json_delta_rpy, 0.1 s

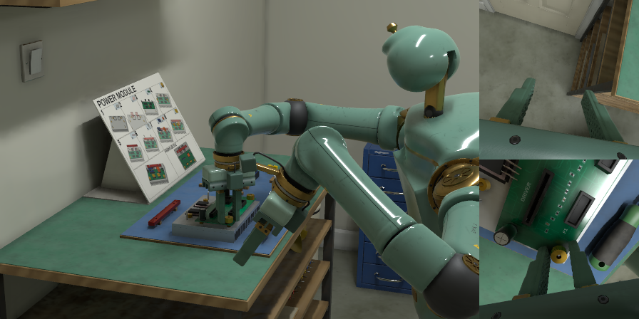R 566 -126 62, 0 0 -100, -90 -43 0, 25. L 515 346 183, 53 -11 -84, -21 -98 0, 60. Camera 491 1568 702, 3 -96 -29, -100 -3 1

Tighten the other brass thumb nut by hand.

{"right": {"position": {"x": -0.3, "y": 0.1, "z": 0.6}, "rotation": {"roll": 0.3, "pitch": 0.0, "yaw": 11.0}}}
